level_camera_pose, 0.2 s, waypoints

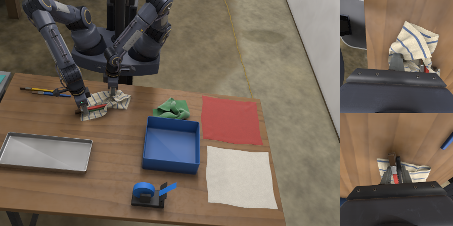R -237 1226 1132, 19 98 8, -37 0 93, 27. L -124 1233 1260, 0 100 0, 8 0 -100, 0. Base. Camera 1248, 9 73 68, 99 -12 0
R441806533519598508463500593027 L469808565500600500508500400000 B500500500

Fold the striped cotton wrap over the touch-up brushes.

R438806532519598508463500593025 L469809565500600500508500400002
